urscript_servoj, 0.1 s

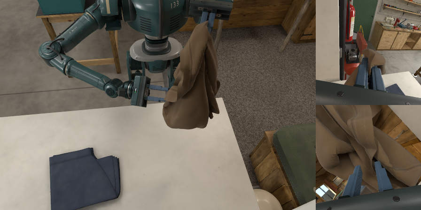R joints 76 51 -90 108 -124 -20 55, 514 -29 419, 41 89 19, 80 -25 -54, 27. L joints 170 21 -141 102 -86 21 67, 538 63 694, 90 -35 -26, -36 -93 0, 4. Torso joints 501. Base. Camera 1025 -118 1086, -57 7 -82, 12 99 0
servoj([1.3201, 0.8861, -1.5665, 1.8864, -2.1598, -0.3450, 0.9607]) # right
rq_move(193) # right
servoj([2.9611, 0.3598, -2.4592, 1.7750, -1.5014, 0.3704, 1.1678]) # left
rq_move(245) # left
set_torso([0.501])
set_base([0.000, 0.000, 0.0000])

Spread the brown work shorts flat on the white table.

servoj([1.3153, 0.8616, -1.5491, 1.8766, -2.1447, -0.3248, 0.9461]) # right
servoj([2.9633, 0.3596, -2.4606, 1.7761, -1.5055, 0.3686, 1.1730]) # left
rq_move(241) # left
set_base([0.000, 0.000, 0.0001])
